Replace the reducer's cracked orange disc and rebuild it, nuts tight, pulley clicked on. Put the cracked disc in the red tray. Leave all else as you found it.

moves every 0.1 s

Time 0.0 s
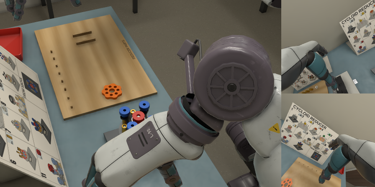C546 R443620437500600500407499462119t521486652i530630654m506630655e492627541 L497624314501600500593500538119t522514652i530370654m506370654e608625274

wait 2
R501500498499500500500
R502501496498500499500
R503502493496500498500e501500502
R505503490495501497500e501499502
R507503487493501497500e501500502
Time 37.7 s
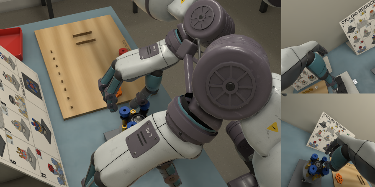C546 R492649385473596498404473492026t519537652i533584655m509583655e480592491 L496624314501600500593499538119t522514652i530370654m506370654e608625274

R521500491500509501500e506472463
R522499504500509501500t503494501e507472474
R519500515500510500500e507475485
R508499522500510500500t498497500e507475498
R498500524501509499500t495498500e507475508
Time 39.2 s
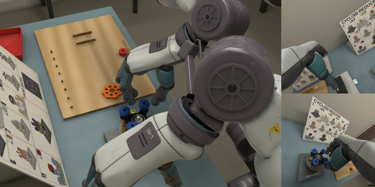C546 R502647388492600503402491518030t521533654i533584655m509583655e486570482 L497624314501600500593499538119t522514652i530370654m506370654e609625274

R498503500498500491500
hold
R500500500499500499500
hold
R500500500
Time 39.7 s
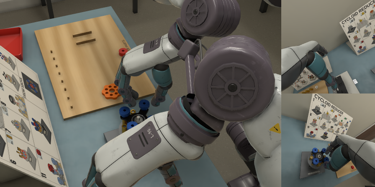C546 R502647388500600501402500518030t521533654i533584655m509583655e485571486 L497624314501600500593500538119t522514652i530370654m506370654e609625274

hold
R500500500
R500504500
R501508500
R501510500
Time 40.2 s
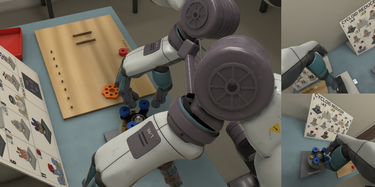C546 R503649388500600500402500518030t521533654i533583655m509583655e485572486 L497624314501600500593500538119t522514652i530370654m506370654e609625274

R500508500
R500505500
hold
R499501500i501502500
Rt500503500i501499500m500498500
Rt500506500i500496501m500494500
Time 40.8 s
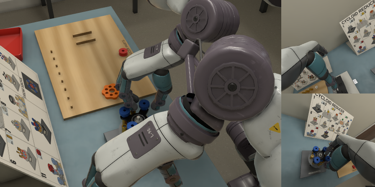C546 R502651388500600500402500518027t522534654i534581654m509582655e484574485 L497624314501600500593500538119t522514652i530370654m506370654e609625274

Rt500506500i500497501
Rt500506500i500495500m500494500
Rt500501500i500493500m500494500
Rm500494500
Ri500493499m500500499
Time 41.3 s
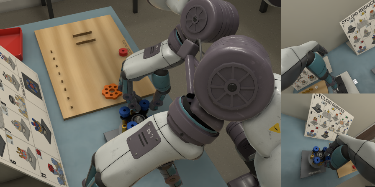C546 R502651388500600500402500518017t522537654i534573655m509575656e484574485 L497624314501600500593500538119t522514652i530370654m506370654e609625274

Rt500508498i500498499m500498498
Rt501513497i499498499m500496498
Rt501513497i499498499
hold
Rt500510497i499496498m499495498
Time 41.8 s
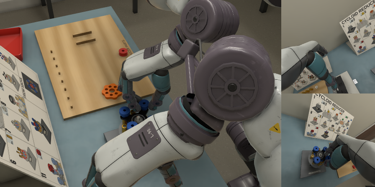C546 R502651388500600500402500518015t522540654i534574655m509576655e484574485 L497624314501600500593500538119t522514652i530370654m506370654e609625274

hold
hold
hold
R500500500500481500500e500500520
R500500500500462500500
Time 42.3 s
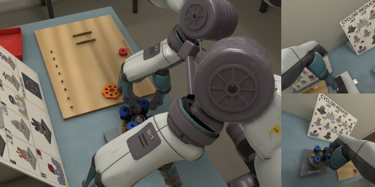C546 R503651388500600501400500501014t522540653i533573654m509575655e484574488 L497624314501600500593499538119t522514652i530370654m506370654e609625274

R500500502499454500500e500511555
R499500502499453499500t501511497i499495499m500494498e502514559
R499500501499453499500t501513497
R499500500498453499500m500493497e506520556
R499500501498455499500t500513496i499494498
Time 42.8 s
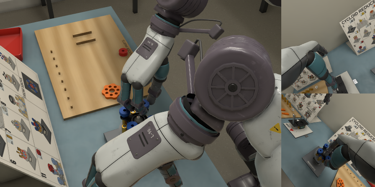C546 R503651388499600502426501432014t522540654i533573655m509574655e485580514 L497624314501600500593500538119t522514652i530370654m506370654e609625274

R499501501498457498500t499513496e509508538
R499500500498460498500m500494498
R499499499498463499500
R498500500499465499500
R498500500499466498500
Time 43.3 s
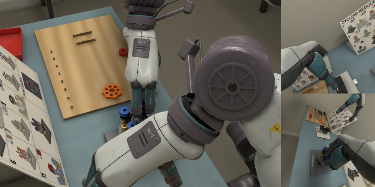C546 R503651389499600501494501400014t522540653i534573655m509575655e488586526 L497624314501600500593500538119t522514652i530370654m506370654e609625274

R499500499499465498500
R499500499499470499500
R499498499500483499500
R499496499
R499494499
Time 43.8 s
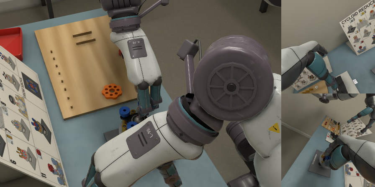C546 R502650388500600501527501404014t522540653i534573655m509575655e486593525 L497624314501600500593500538119t522514652i530370654m506370654e609625274

R500491499t500511497i499495498
R500487500t500509498i499497499m500495498
R500486500
R500491500
hold
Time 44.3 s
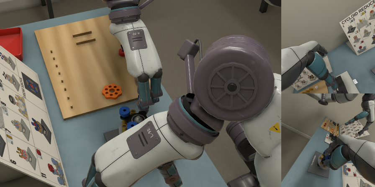C546 R502645388500600501527501404014t522540653i533573655m509575655e486592525 L497624314501600500593500538119t522514652i530370654m506370654e609625274

hold
R498500510500496500500
R497499523500492500500
R494498540500487500500e510513533
R492498552500482500500t500511497i500495498m500494497e514515539
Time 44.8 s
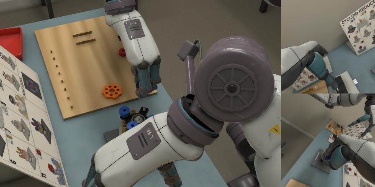C546 R500644400499600500540500408014t522540653i533573655m509575655e488595532 L497624314501600500593500538119t522514652i530370654m506370654e609625274

R491503560500479499500t500512497m499493497e517517541
R491510562500478499500t500513497e519518541
R491518561501479499500i499495499e519519537
R491525559502479499500m500493497e518520533
R491529558502479499500e517517527
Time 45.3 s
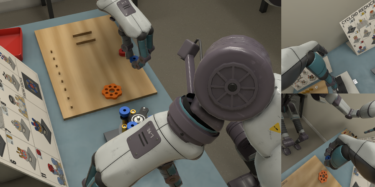C546 R496652431500600499571500430013t522540654i534573655m509575655e498605553 L497624314501600500593500538119t522514652i530370654m506370654e609625274

R491530558502480500500e518515526
R491529558502480500500e518512524
R492530555502481499500e517511522
R494532541501485499500e513509516
R497534525501491500500
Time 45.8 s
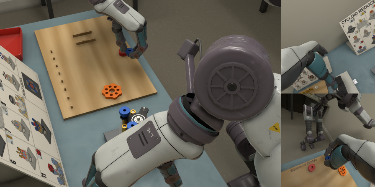C546 R492668457500600499589499455013t522540654i534573655m509575655e508612566 L497624314501600500593500538119t522514652i530370654m506370654e609625274

R499527511502496500500
R500518503
R500511499
R500508500t500508498i499497499m500495498
R500504500t500503499i500499499m500498499
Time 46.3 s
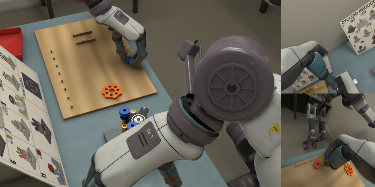C546 R492676458500600501590500456014t522540654i534573655m509575655e508615567 L497624314501600500593499538119t522514652i530370654m506370654e609624274

Rt500499500i500501500m500501500
R500500500
Ri500501500m500501500
Rt500499500i500501500m500501500
Rt500497500i500503500m500503500
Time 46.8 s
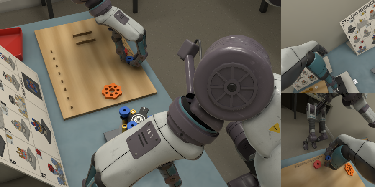C546 R492676458500600501590500456018t522538654i535575655m509578655e508615567 L497624314501600500593500538119t522514652i530370654m506370654e609624274

Rt500493499i500508500m500507499
Ri499508500m500507499
Rt500497500m500503500
hold
Rt500501500m500499500
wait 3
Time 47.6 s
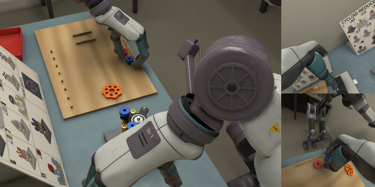C546 R492676458500600501590500456030t522533653i534583655m509583654e508615567 L497624314501600500593500538119t522514652i530370654m506370654e609624274

R500492500i500499500
R500483498
R501473491500506501500
R503467480500513501500e498487498
R506466465500524500500e496485495
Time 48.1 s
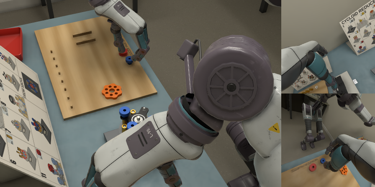C546 R492666455500600501586501449029t522533653i534583655m509583654e508612566 L497624314501600500593499538119t522514652i530370654m506370654e609625274

R509469451500533500500e494487493
R511472445499538500500e493489491
R511473444499538500500e491486489
R511474447498537500500e490483485
R510475449498535501500e488479481
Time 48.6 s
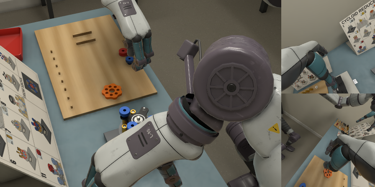C546 R497651428501600502538502408029t522533653i534582655m509583654e502603559 L497624314501600500593499538119t522514652i530370654m506370654e609625274

R510481452498533501500e487477479
R509486454498531501500e485477472
R509491455498530501500e484475469
R509496456499530501500e481479460
R509500455499531502500e477489451
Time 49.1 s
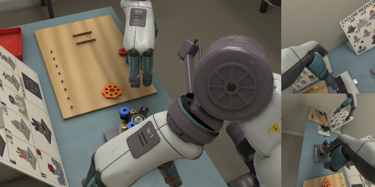C546 R502644404501600502483502402029t522533653i534582655m509583654e494591543 L497624314501600500593499538119t522514652i530370654m506370654e609624274

R509503454499531502500e472507442 Le500502500
R509503451499533502500e472509429 Le500501500
R509503450499533501500e476499423
R508502459499527502500e485491433
R506501473500518502500e493490451
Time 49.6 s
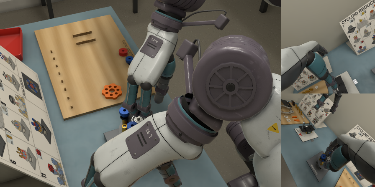C546 R506645380501600500433501425029t522533653i534582655m509583654e482590509 L497624314501600500593499538119t522514652i530370654m506370654e609625274

R503501488500509502500 Le500499500
hold
hold
R500501501500500500500
R500503499
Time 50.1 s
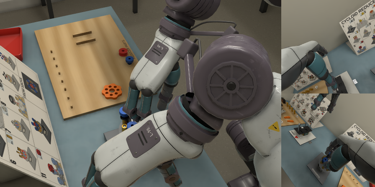C546 R507646378500600500428500431029t522533653i534582655m509583654e481589503 L497624314501600500593499538119t522514652i530370654m506370654e609624274

R500510499
R500516500
R499516501
R500511501
R500508501i500499500
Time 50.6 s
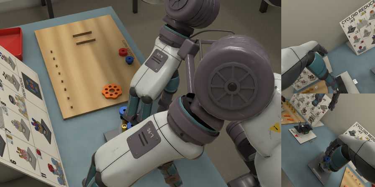C546 R507650377499600499428499431028t522533653i534582655m509581653e481592503 L497624314501600500593500538119t522514652i530370654m506370654e609624274

Rt500503500i500496500m500499501
Rt500505500i500495500m500498501
R499506500i500495500
Rt500504500i500494500m500498502
Rt500501500i500494500m500498502
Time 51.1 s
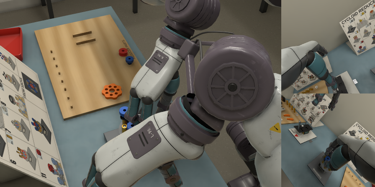C546 R507651377499600499428499431019t522537653i534576655m509576653e481593502 L497624314501600500593500538119t522514652i530370654m506370654e609624274

Rt500499500i500494500m500498501
Rt500501500i500499500m500501501
Rt501511497i499496498m500498499
Rt502520494i498493496m500494497
Rt502524492i498489496m499491496
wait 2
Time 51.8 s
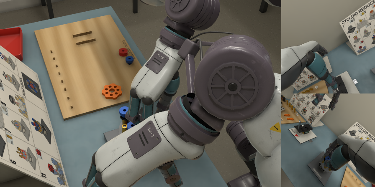C546 R507651377499600499428499431013t521540653i534572654m509574653e481593502 L497624314501600500593500538119t522514652i530370654m506370654e609624274

hold
R499504501501485499500
R499504501501470499500e503510526
R499504501501463498500e504509528
R499503500500463498500e503511525
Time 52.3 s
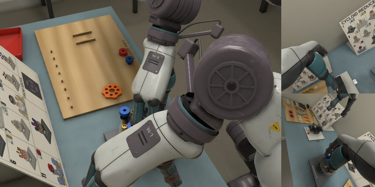C546 R507651378499600501460500408012t527541652i534574655m508572653e481595510 L497624314501600500593500538119t522514652i530370654m506370654e609624274

R500503500500462498500t496520493i498487495m500494498
R500503500500461498500
R500503500500461499500t492519494i497486495e499515504
R498502500499465499500t494514496i498493498m501495498
R498502499499477499500t497504499i500498500m500498499
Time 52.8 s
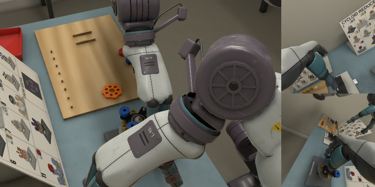C546 R507652378499600500523500403010t530542652i534572654m508573653e482602514 L497624314501600500593500538119t522514652i530370654m506370654e609625274

R498502499500490499500t499499500i501501500m500500499
Rt498498500i500501500
Ri500502500m500501500
Rt498499500m500501500
Rt498497500i500504500m500504501
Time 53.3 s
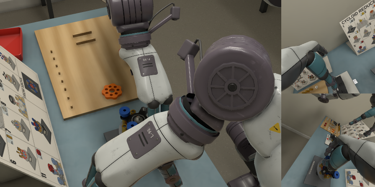C546 R507652378500600500527501404015t530539653i535575655m507575653e481604513 L497624314501600500593500538119t522514652i530370654m506370654e609625274

Rt495493500i500509500m500508501
Rt492492500i499509500m501508501
Ri499505500
Rt496499501
hold
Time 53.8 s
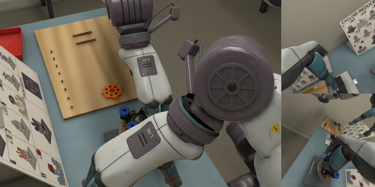C546 R507652377500600500527500404031t522531653i534583655m508583654e481604513 L497624314501600500593500538119t522514652i530370654m506370654e609625274

R500499500499500499500
R501497500493500498500
R501496500486500496500e505519525
R500496502482500495500e508525532
R498496502482501495500e509525530
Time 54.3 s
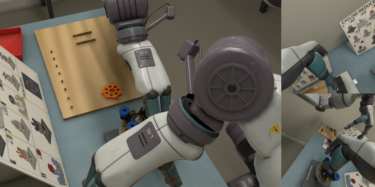C546 R507650377505598481526480406031t522532654i534583655m508583654e483610521 L497624314501600500593500538119t522514652i530370654m506370654e609625274

R492498494488504497500e505515515
R487501485495507499500e499504497
R492500477499509500500e495494485
R501501475500509500500t499506499e494492481
R512500481499509500500e496490484
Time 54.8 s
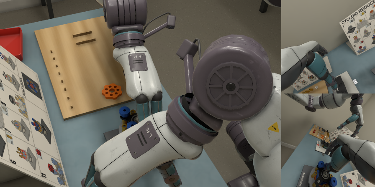C546 R504649370504596474515473405036t518527654i534583655m508583654e483611521 L496624314501600500593499538119t522514652i530370654m506370654e609624274

R520501489499510500500t503509498
R522500503500510500500t505505499
R518501514500510500500
R507500520500510500500t503498501
R496500522500509500500t501496501
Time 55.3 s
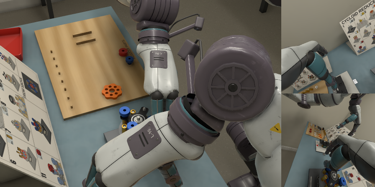C546 R512649372499596473496473404024t525539652i534583655m508583654e483610522 L497624314501600500593500538119t522514652i530370654m506370654e609624274

R485500517500509500500t499495501
R478501509500509500500t496494501e504499512
R476502497500509501500t493494501
R476503487501509501500t488495501
R484503479500509501500t487502499
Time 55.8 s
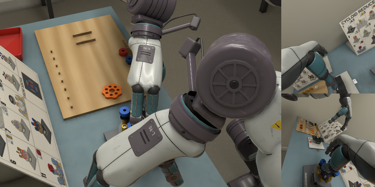C546 R502649373495596474481473406040t521523654i534583655m508583654e484610525 L497624315501600499593500538119t522514652i530370654m506370654e609625274

R497502475500509501500t491509498
R512501481500510501500t498508499
R521499490500510501500t502507499
R522499503500509501500t506504500e497500489
R518501513500509500500t508499501e500499499
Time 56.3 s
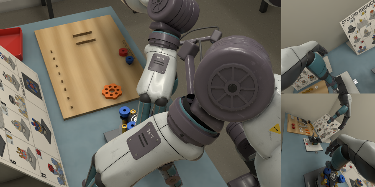C546 R507649367491596474467473410024t515539651i534583655m508583654e481611514 L497624314501600500593499538119t522514652i530370654m506370654e609624274

R508501521500510500500t506495502e502501510
R498502523500510500500t505491503e504500514
R486503519501509500500t502485503e504500514
R478504512501509500500t497479504e503501508
R476506500501510500500t494478504e499501494
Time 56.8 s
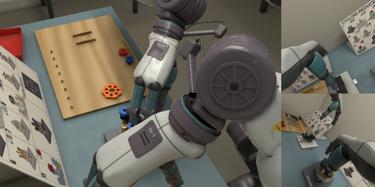C546 R504648376486596475451472418021t530542651i534583655m508583654e483611520 L497624314500600500593500538119t522514652i530370654m506370654e609624274

R478507489502510500500t491479504e495502482
R486509481502509501500t488481503e493503470
R495512478501509502500t486487502e492504465
R506514482501510502500t486495500
R513516489500510502500t490502500
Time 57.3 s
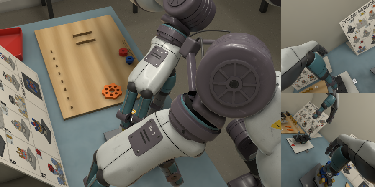C546 R503646369484597481437475427042t513521654i534583655m508583654e480609506 L497624315501600499593500538119t522514652i530370654m506370654e609625274

R516515500499509503500t497505500
R515514511499509503500t505505501
R507512518499510502500t510501502
R498510521499510501500t512494502e501504508
R488508518499510501500t512488503e502501510
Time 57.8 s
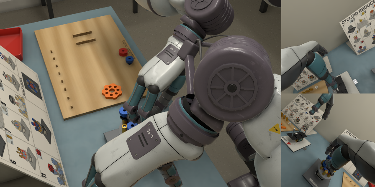C546 R505648376479596482426473438019t520544651i534583655m508583654e479610502 L497624314501600500593500538119t522514652i530370654m506370654e609625274

R481507511500509501500t508482504
R478507500501509500500t501481504
R479508490501510500500t495483503
R487511482502510501500t491487502
R496513478502510502500t490494500e496501460
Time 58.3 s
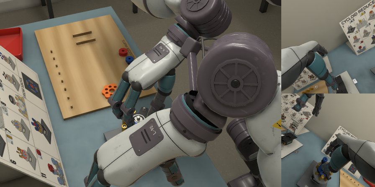C546 R499645374478597486416474452042t523521655i534583655m508583654e479609498 L497624315500600499593500538119t522514652i530370654m506370654e609624274

R507515482501509502500t493501500e498502459
R515515489500509503500t499506500e500502461
R517514500500510503500t507507500e500493472
R516512510500510503500t514504501e501483482
R508510518499510503500t516498502e502478495
